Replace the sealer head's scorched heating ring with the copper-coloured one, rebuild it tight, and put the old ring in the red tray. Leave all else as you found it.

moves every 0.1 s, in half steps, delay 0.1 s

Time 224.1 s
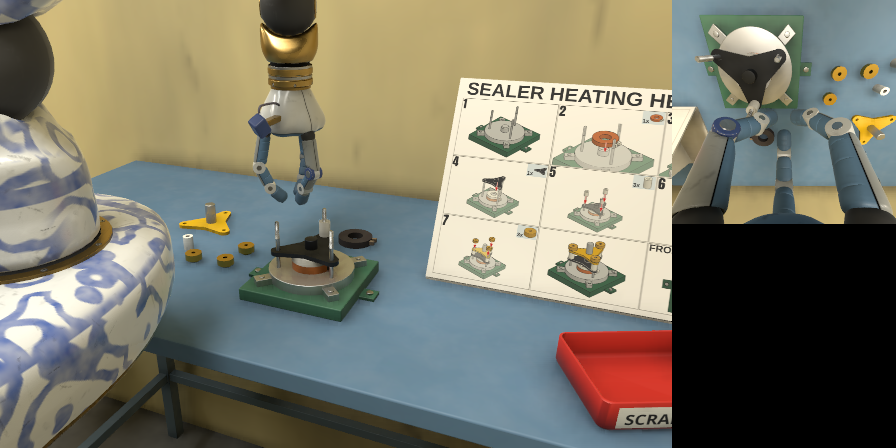C523 R479570448500600500439500579018t500483646i515508646m485509646e477448393

R394540539e477512575
R394540539e471516579
R395540538e467518582
R400538536e462522577
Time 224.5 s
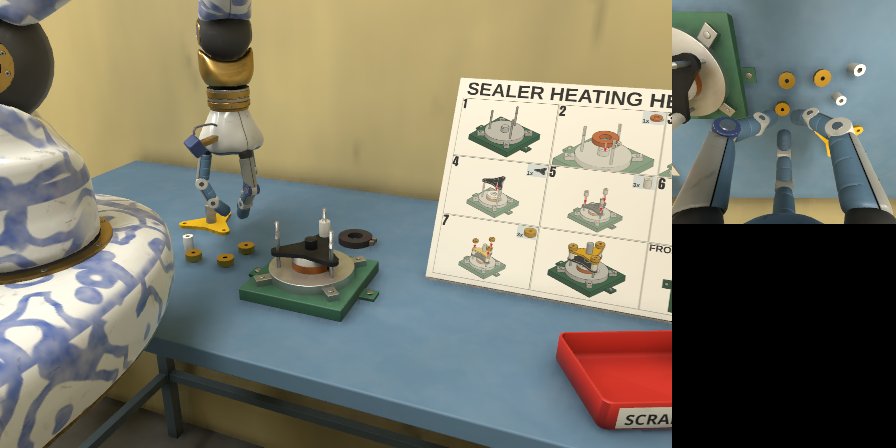C523 R459578456500600499439501579018t500483646i515508646m485509646e472450406

R410534534e462522568
R431524526
R455516517
R479506508
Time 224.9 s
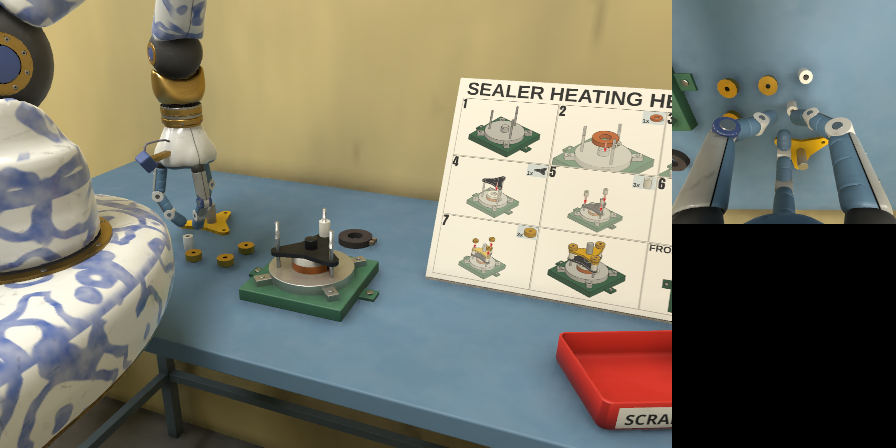C523 R441585462500600500439500579018t500483646i515508646m485509646e463455422

hold
hold
hold
R500500500
hold
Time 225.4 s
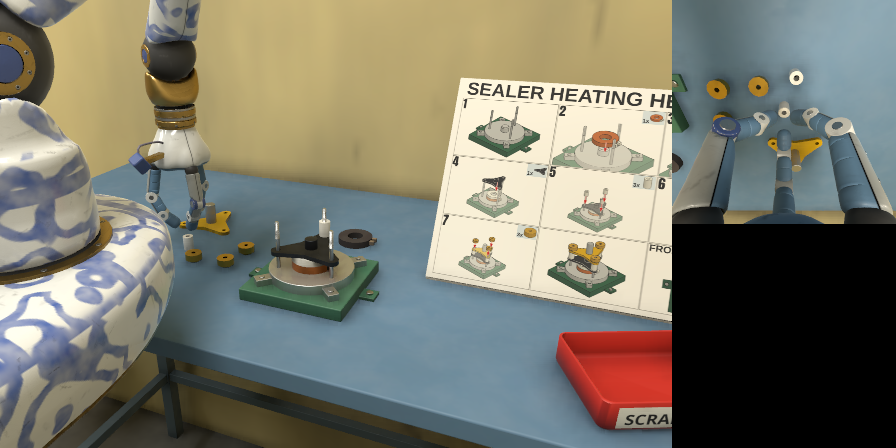C523 R440585462500600500439500579018t500483646i515508646m485509646e463455422

hold
R501518498
R499536497501502498500
R498538499
R498530499500500500500
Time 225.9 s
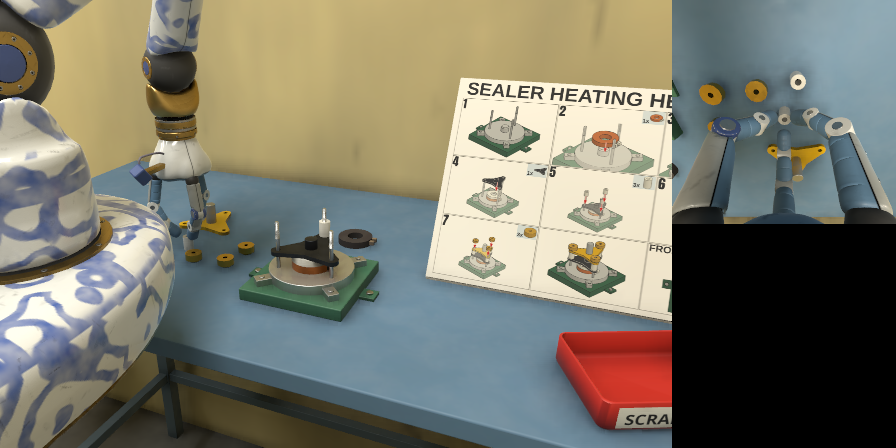C523 R440591462500600500440500580018t500483646i515508646m485509646e461458426

R501516498
hold
hold
Rt500502500i498499500m502499500
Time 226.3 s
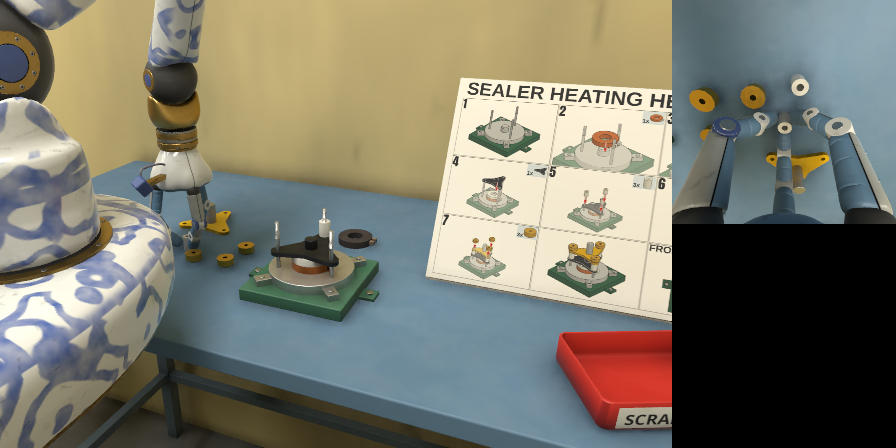C523 R440593462500600500439500579018t500483646i515508646m485509646e461459428

Rt500505500i496498500m504498500
Ri496498500
Rt500505500i496498500m504497500
Rt500501499i497499498m503498498
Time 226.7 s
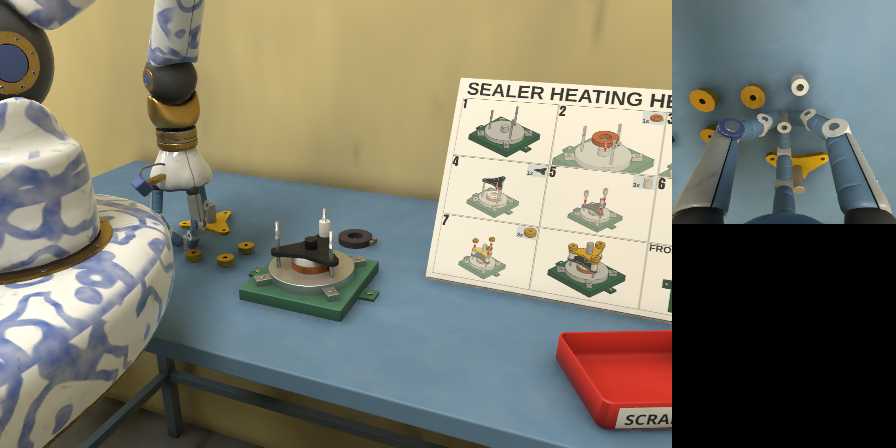C523 R440593462500600500439500579013t500486647i513507647m487508647e461459428

Rt500504497i493496496m507496496
Rt500508495i489494493m511494493
hold
hold
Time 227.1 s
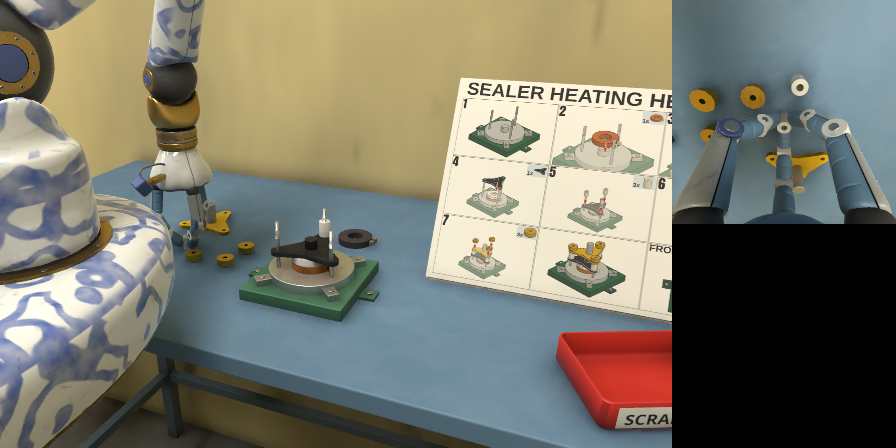C523 R440593462500600500439500579011t500487646i512507646m489507646e461459428

R500492500
R500482500
R500470500i490494495
R500462500
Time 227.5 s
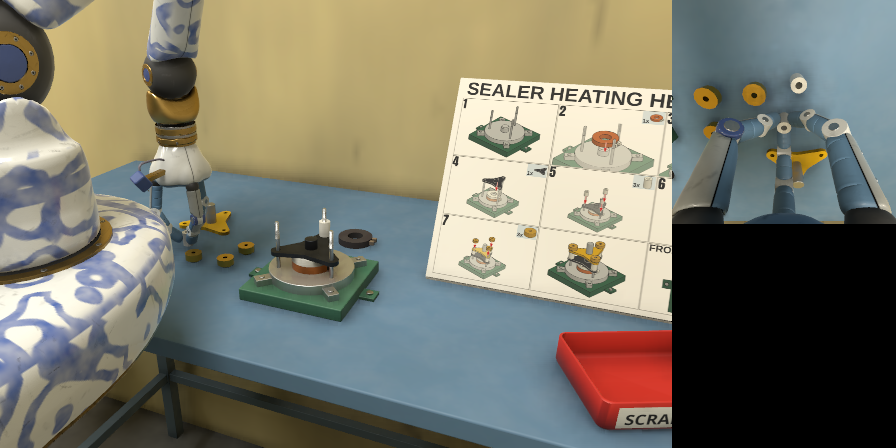C523 R440589462500600500439500580011t500487646i512506646m489507646e461457425

R500464500
R500472500
R500486500
hold
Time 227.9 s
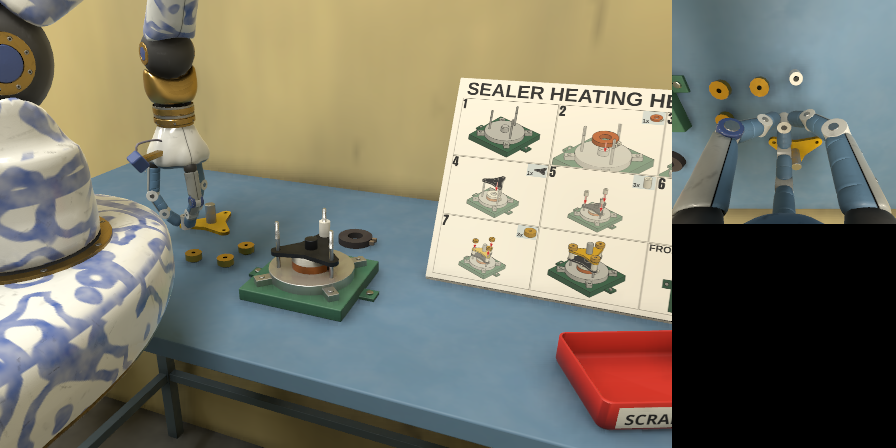C523 R440583462500600500439500579011t500487646i512506646m489507646e462454421

hold
R515490487
R532480473
R557468453
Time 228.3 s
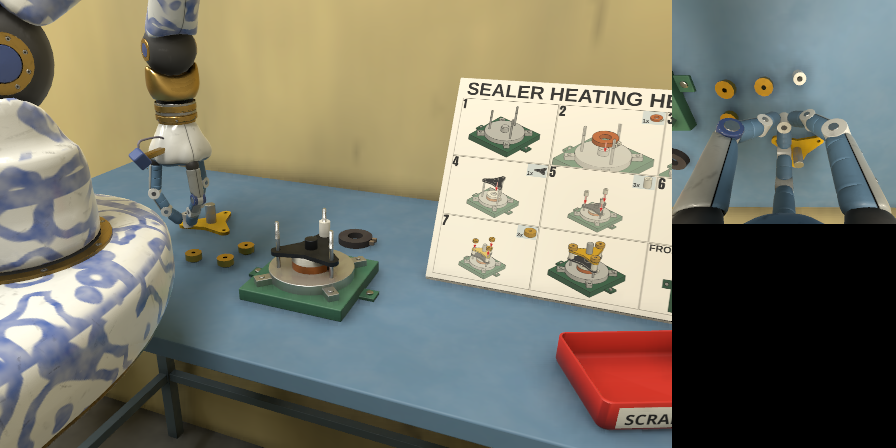C523 R443581459500600500439500579011t500487646i512506646m489507646e463452418

R574458439e530464415
R584452431e527462402
R588450428e516464397
R588450428e505468397
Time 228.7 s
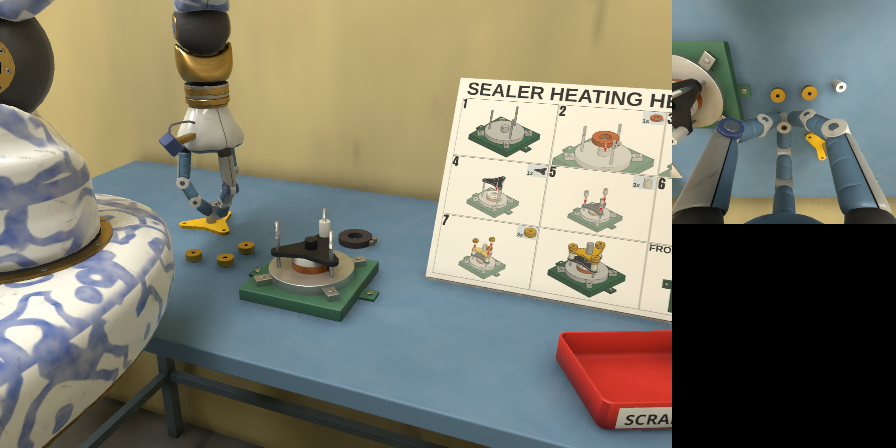C523 R460572445500600500439500580011t500487646i512506646m489507646e468443398

R585452429e496472403
R576464436e496482423
R564480448
R542500466
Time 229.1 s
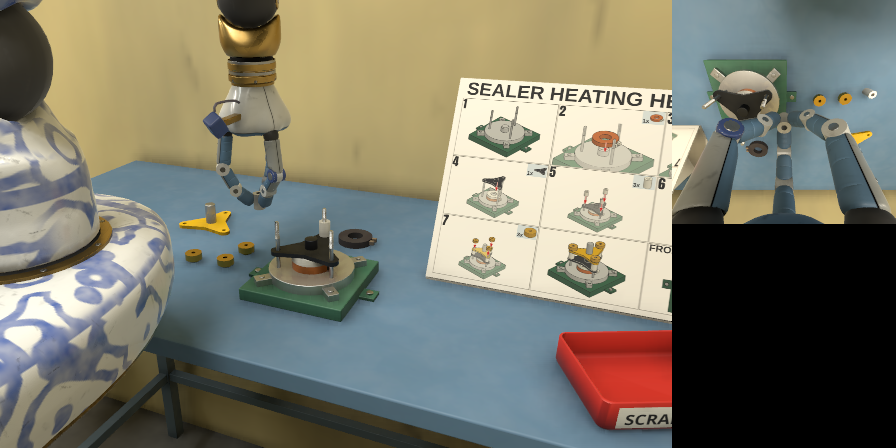C523 R477564432500600500439500579011t500487646i512506646m489507646e467439380

R520514485498500499500i490494494m509494495
R506514496
hold
hold
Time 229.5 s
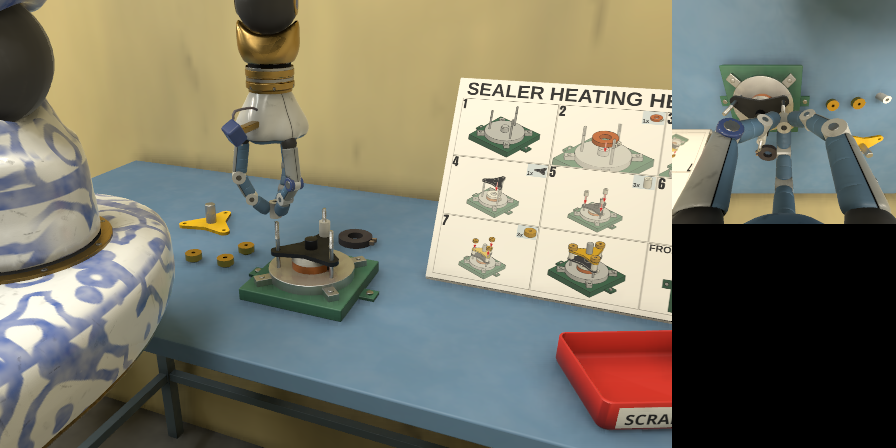C523 R479566430500600500439500579010t500487646i512506646m489506646e469440380

hold
R500500500
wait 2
R501500498
R503502499
R503504499
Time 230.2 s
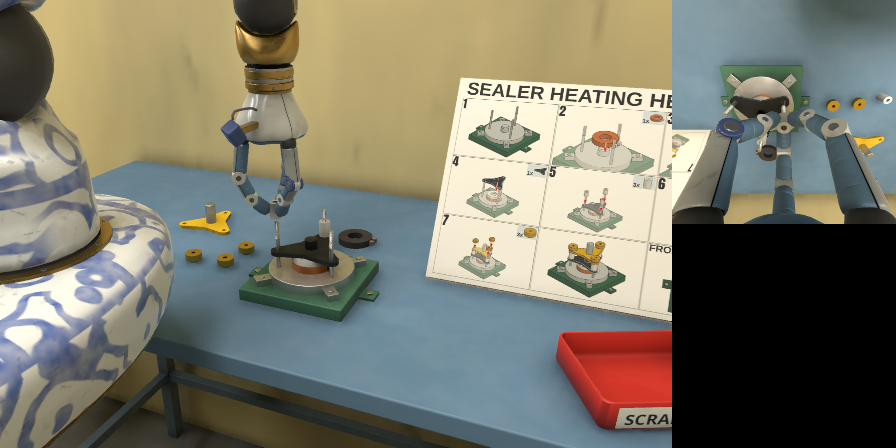C523 R479566430500600499439501579010t500487646i512506646m489506646e469440380

R502506501
R499508502
R499510502
R500510500
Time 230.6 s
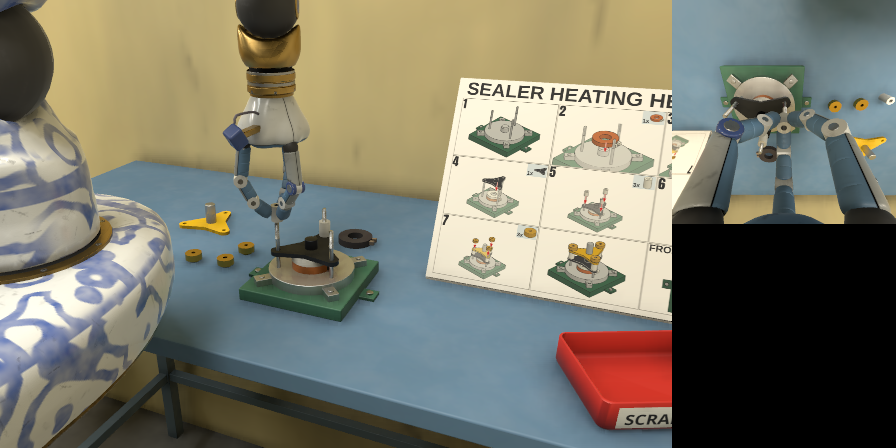C523 R480568430500600499439501580010t500487646i512506646m489506646e470441381

R500508500
R498504499
hold
hold
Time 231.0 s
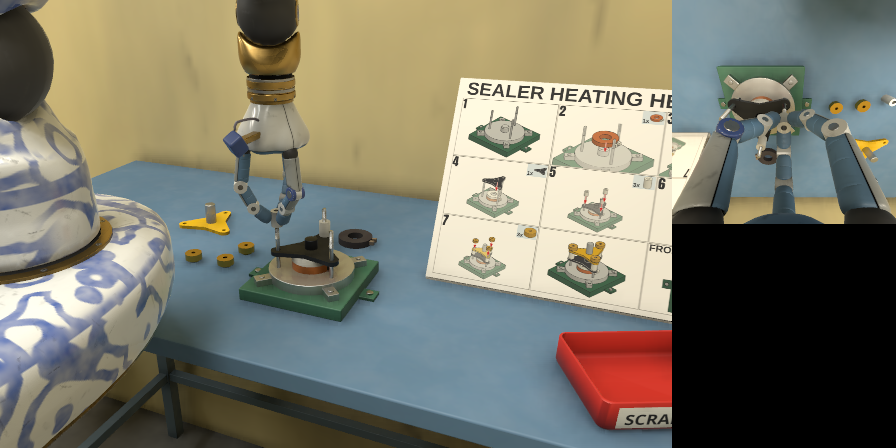C523 R480569430500600499439501580010t500487646i512506646m489506646e471441382

hold
R500512500
R500526500
R500534500
